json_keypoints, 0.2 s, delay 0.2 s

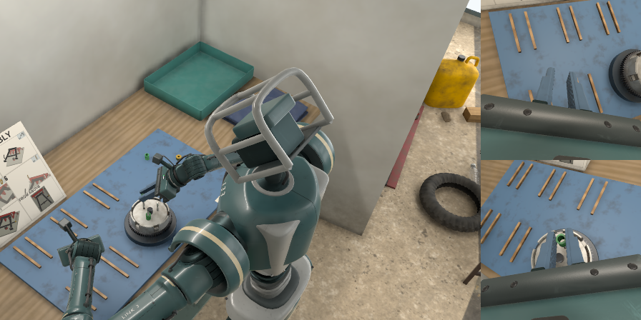R 446 2 994, 60 44 -67, 59 -81 0, 15. L 457 263 997, 59 -30 -75, -44 -90 1, 21. Base. Camera -285 737 2233, 34 -61 -72, -82 -56 9
{"right": {"points": [373.0, -49.9, 1073.9, 435.3, 16.7, 993.9, 455.9, -11.8, 994.0]}, "left": {"points": [386.6, 298.9, 1087.6, 448.1, 245.2, 997.4, 466.0, 281.5, 997.0]}, "base": [0.0, 0.0, 0.000]}

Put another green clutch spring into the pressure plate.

{"right": {"points": [374.1, -49.3, 1041.5, 437.4, 16.3, 961.9, 456.0, -9.4, 961.8]}, "left": {"points": [386.6, 298.8, 1087.7, 448.1, 245.1, 997.4, 466.0, 281.5, 997.1]}}
